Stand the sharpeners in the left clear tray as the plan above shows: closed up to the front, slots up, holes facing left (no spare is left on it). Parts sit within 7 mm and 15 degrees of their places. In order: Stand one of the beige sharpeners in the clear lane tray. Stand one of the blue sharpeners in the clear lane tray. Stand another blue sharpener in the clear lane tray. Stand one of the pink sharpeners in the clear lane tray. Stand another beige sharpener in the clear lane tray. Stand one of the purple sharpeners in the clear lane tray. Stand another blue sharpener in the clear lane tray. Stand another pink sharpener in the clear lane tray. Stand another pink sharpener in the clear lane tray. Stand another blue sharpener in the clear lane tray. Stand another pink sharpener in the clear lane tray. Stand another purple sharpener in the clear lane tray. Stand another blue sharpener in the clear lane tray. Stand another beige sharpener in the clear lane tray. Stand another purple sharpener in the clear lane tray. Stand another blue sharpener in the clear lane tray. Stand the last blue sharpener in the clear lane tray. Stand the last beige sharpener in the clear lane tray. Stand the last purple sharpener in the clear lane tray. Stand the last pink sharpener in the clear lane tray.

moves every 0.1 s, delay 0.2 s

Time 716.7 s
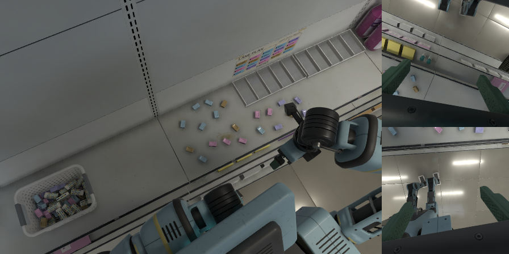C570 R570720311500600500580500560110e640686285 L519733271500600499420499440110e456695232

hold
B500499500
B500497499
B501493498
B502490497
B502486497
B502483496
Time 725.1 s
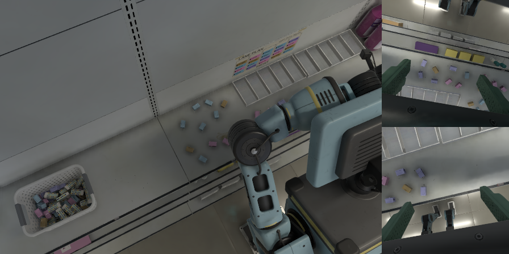C570 R631750375486595526590502544110e704731386 L608733339500600499411499455110e538695312

hold
hold
R498504503499500500460 L490506505501503500460
R495510506498500499460e500501500 L478514511501506501460
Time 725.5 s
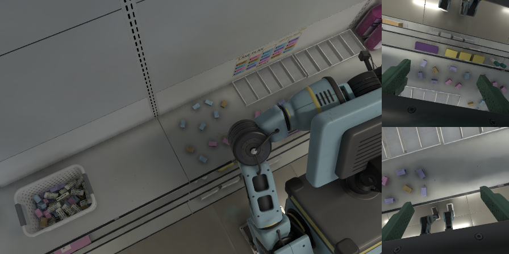C570 R630750374486595528589500545110e703729386 L608733339500600499411499455110e538696312

R490516510497500498460e501499500 L463522519502510501460
R488519512496499498460e500497499 L454527524503513502460
R488522513496499498468e499499500 L450531525503514502460
R488522513496499498500 L450531525502514503470
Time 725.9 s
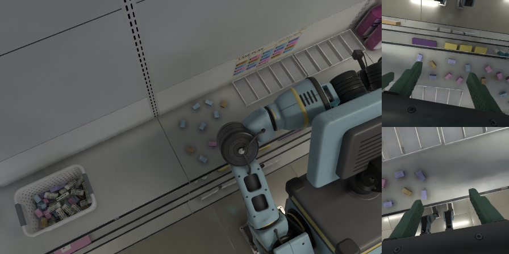C570 R627754377488596524589500545068e703729386 L597740345499600502406500466067e531700312

R488521512496499498500 L450529525503514503500
R489521512496499498500 L450531525503515503500
R490517510497499499500 L450530525503515503500
R493512507498500499500 L450530525502514503500e478523490
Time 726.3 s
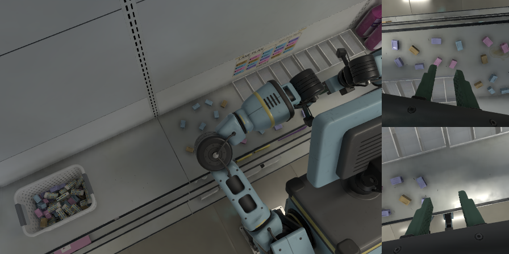C570 R622764383491598518589500546044e701731387 L575753356497600506401497486030e516713311

R497506504 L450530524502514503500e479522488
L450530524503514504500e481521489
R500500500 L450530524503514504500e484520489
L452528524502514504500
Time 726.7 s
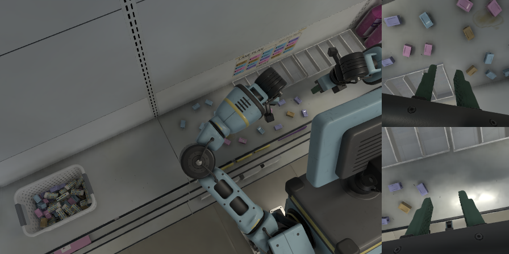C570 R620769386492598516589500546044e698735388 L554766367495599510400494508030e506724306

L460525519501512503500
L472517515502508502500
L485508508502504502500
hold
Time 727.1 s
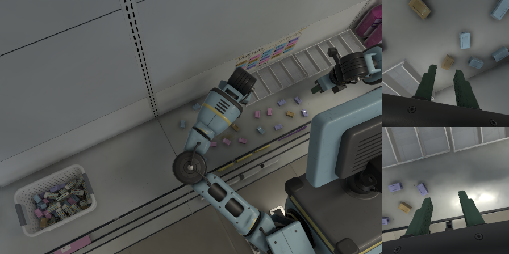C570 R620768386492598516589500546044e698735388 L536777376493599514404489526030e500732303

hold
hold
hold
hold
L503505501500501500500
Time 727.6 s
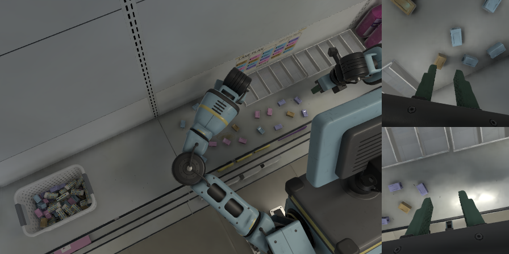C570 R620768385492598516589500546044e698735388 L533779377492598516405488528030e500733302

L506511501
L505517501499501500500
L503519501
L501518501
L500513500
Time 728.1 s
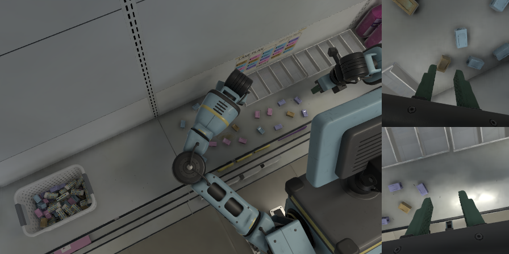C570 R620768385492598516589500546044e698735388 L535783378492598515405488529030e500735303

hold
hold
hold
L500501500500500500483
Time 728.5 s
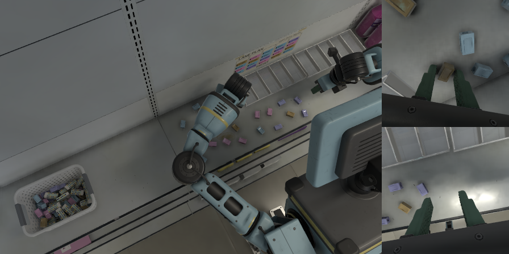C570 R620768385492598516589500546044e698735388 L535788378492599515405488529030e500738304

hold
hold
hold
L499495500
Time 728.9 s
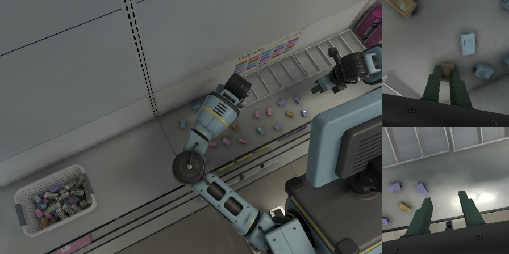C570 R620768385492598516589500546044e698735388 L536788378492599515405488529016e500738304

L499487500500500500496
L502480499500496498500
L505476497500490495500
L507480495499478490500
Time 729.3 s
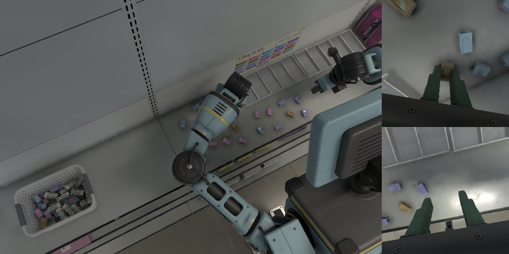C570 R620768386492598516589500546044e698735388 L535786378492599515405488529016e500737303

L511489492497463484500
L514497490495454481500e496502495
L515498489493451481500e495503494
L516498489490450481500e494503492
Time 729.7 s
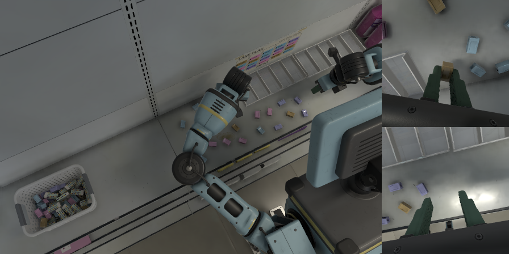C570 R620768385492598516589500546044e698735388 L538778376502599512400502497016e499735303

L516499489487451481500e495504494
R493499497500496502500 L515497489484452482500e495503493
R482500490500489506500 L515497489481452483500e495504493
R468500482501481511500 L515498489478452484500e495503493
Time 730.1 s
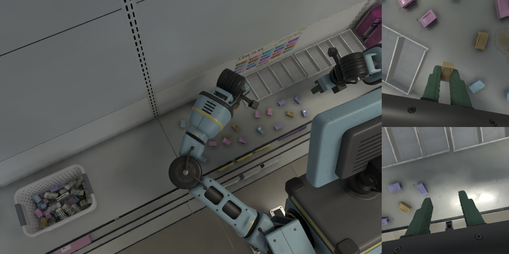C570 R620768385492598516589500546044e698735388 L545777371522597506431520430016e497736300

R456499476503474516500e488508504 L515498489476453485500
R449497472506470519500e483509504 L515497489474455486500
R447497470508470520500e481511504 L515496489472456486500
R446497470511470520500 L515497488469457487500
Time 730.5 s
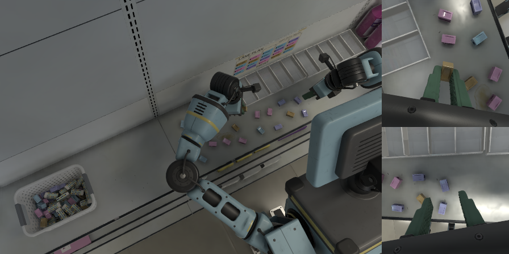C570 R607768379474596513573511568044e694737390 L551776366542591499498500400016e495737297

R446497470513471521500 L514496489466459488500
R448496471514473521500 L514497489464461489500
R452496472515476520500 L514496489462463490500
R463497478512482516500 L513496490465468491500e497498494
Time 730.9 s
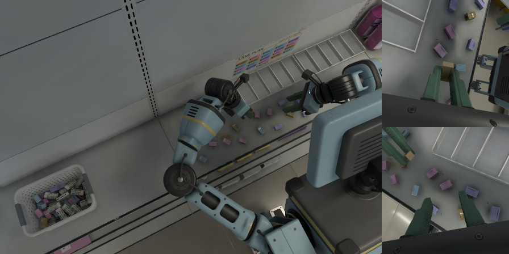C570 R584767366443582508533513594044e684742392 L558775361561579493551454428016e493738294

R478498487507490510500 L510497493472476493500
R491499495503496505500 L506498496482485496500
R497500499 L503499498492494498500
hold
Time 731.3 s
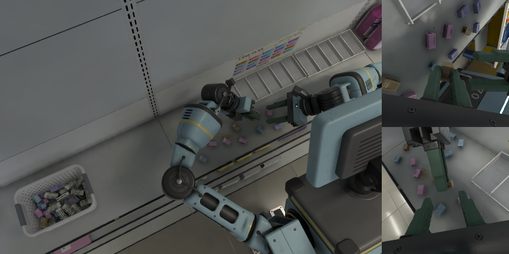C570 R569765357425566503505501600044e676748392 L563773357574566488565425488016e492737292

L500500500500500500500
hold
hold
R496502501
R491504501
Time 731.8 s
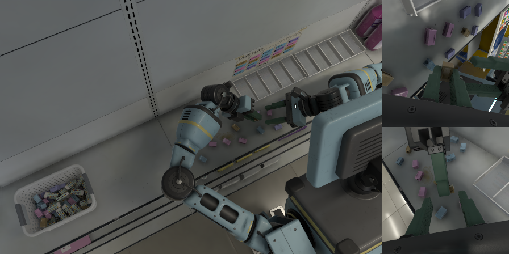C570 R568765356424564503504501600044e675749392 L564773356576564487564423497016e492738292

R486508501
R483510501
R486510502
R491507501
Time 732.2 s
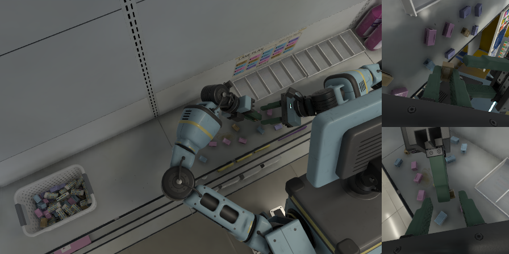C570 R564768357424565503504501600044e673750392 L564773356576564487564423497016e492738292

R496503500
hold
R500500500
hold
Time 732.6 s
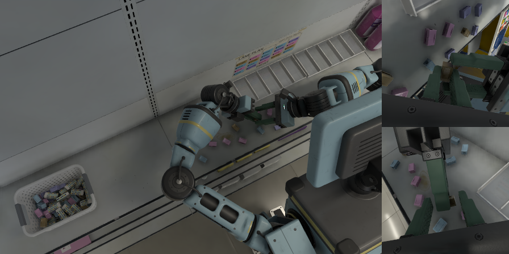C570 R560770357424564503504501600044e669752391 L564773356576564487564423497016e492738292

R500500500500500500481
hold
hold
hold
hold
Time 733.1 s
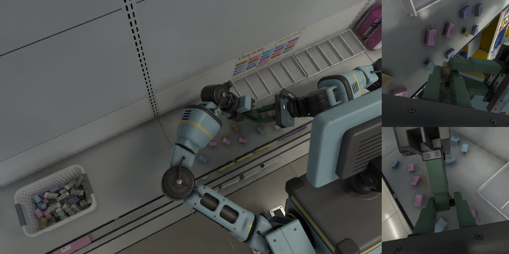C570 R560770357424564503504501600029e669752391 L564773356576564487564423497016e492738292

hold
R500500500500499500506
hold
R500500500500500500505
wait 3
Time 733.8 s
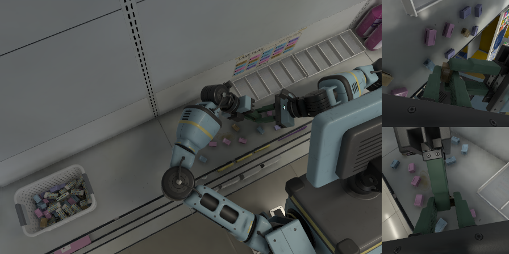C570 R560770357424564503504500600028e669751391 L564773356576564487564423497016e492738292

hold
L500500499500500500515
hold
L500500500
hold
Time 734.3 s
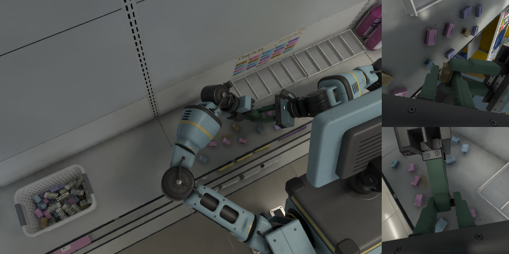C570 R560770357424564503504500600028e669751391 L564773356576564488564423498029e492738292

L497497500
L491492501
L482485502
L474479504500500501500
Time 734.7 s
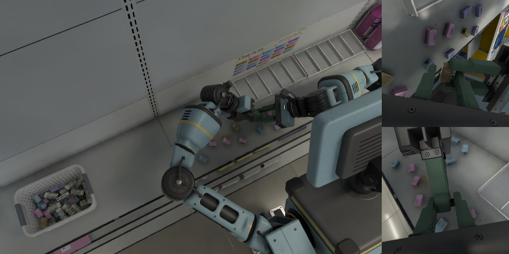C570 R560770357423564503504501600028e669751391 L563772356576564487564423497031e492738292

R504501505498502498500 L471482505501499505500
R511503513495507494500 L474493505502497511500
R519504525491513489500 L478504505503496516500
R526506535487519484500 L481509506504495519500
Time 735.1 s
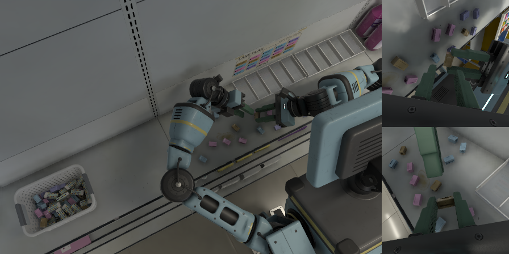C570 R561771359425566503507502600028e669751391 L552765358573568489568427497031e492734290

R531507541486523481500e512483501 L481512506505495520500
R533508542487525480500 L481513506505494521500e502483494
R533507542489526481500 L480512506505494521500e503482495
R533506542491528481500 L481510506505494521500
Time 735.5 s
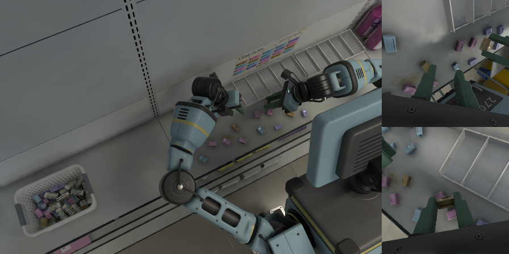C570 R573773374445583509537515592028e674747392 L544769361552586499586448499031e492729288

R533507542493528481500 L481512506505494521500
R532504541495528482500 L480509506506494521500
R528505535497525485500 L479510506506494520500
R520503526499519489500 L480510506506494520500
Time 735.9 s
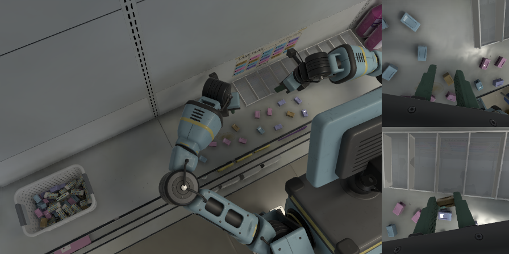C570 R587776392475596513574510567028e676741392 L535774364523597510597477504031e493722287

R511502515500511494500 L483508505505494518500
R504501506 L487506503504496513500
R501500501500501499500 L492504502503498508500
L496502501501499504500
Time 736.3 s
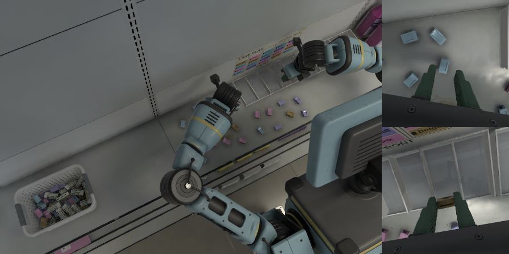C570 R595778402492598515588500547028e675739392 L527778366495598519599503511031e495718287

L499500500
hold
hold
R500501500 L502504500
R500502500 L504509500
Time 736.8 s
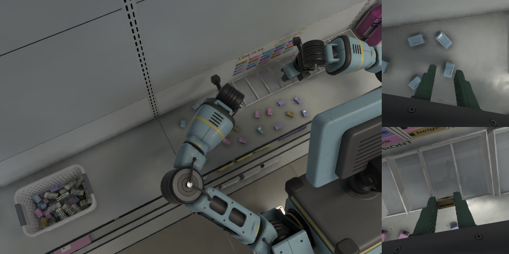C570 R595778402492599515589500546028e675739391 L526779366489597520599508513031e496717287

R501504500500499500500 L504515499
R502506499 L503518500
R502510499 L502517500e500504503
R501514499 L501513500
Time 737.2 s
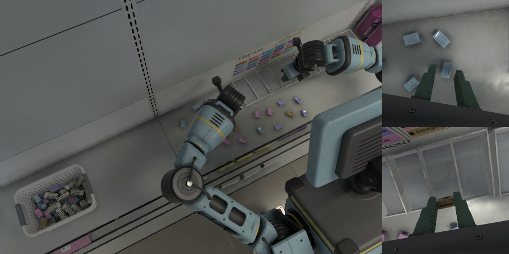C570 R595779402492599515588500547028e675739392 L527782366489597520599508512031e496718288

R501516498 L500508500
R501514498
R500510499
R500506499
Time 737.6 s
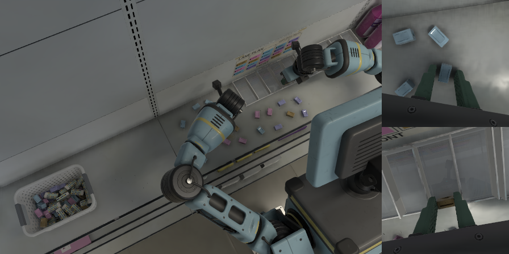C570 R596784401492599515588500547028e676742392 L528788366490597520599508512031e495720289

hold
hold
hold
R500500500500500500500
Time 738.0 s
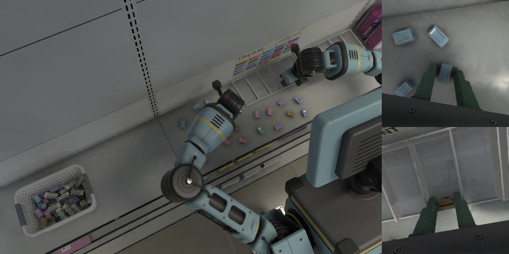C570 R596786401492598515588500547028e677743392 L527788366490597520599508512031e495720289

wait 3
R500500500500500500510 L500500500500500500482
R500500500500500500503
hold
hold
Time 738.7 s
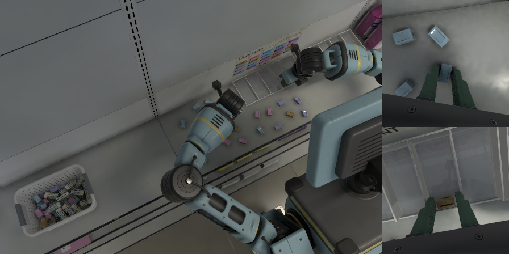C570 R596786401492598515588500547034e677743392 L527788366490597520599508512016e495720289

hold
L500500500500500500496
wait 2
R500495500 L500493500
R500488499 L500484500
R500478499 L504477499500500497500
R499472498500499500500 L509476497501501493500
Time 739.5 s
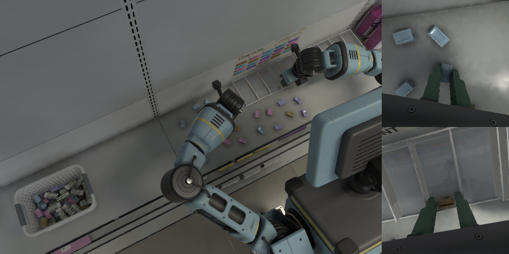C570 R596786401492598515588500547031e677743392 L527787366490597520599508512016e495719289

R495474493500495503500 L517483496501502487500
R490480485501489506500 L524492494501503482500
R482488474502481511500 L529497494501504479500
R475491464503474516500 L530497494502504478500
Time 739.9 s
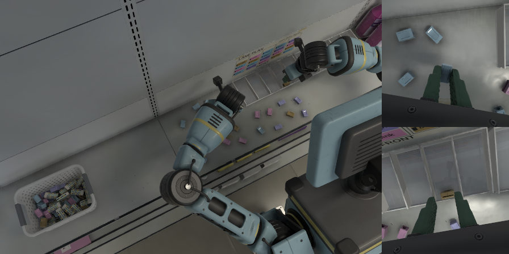C570 R595775399490598515587502550031e676738391 L531778365500598521599498511016e494718286

R472493459505471518500 L530497493502504477500e491515490
R471493458508471519500 L529496492501504477500e492515491
R471493458510472519500 L529495493501504477500e492519493
R471492458511473519500 L529496493501504478500
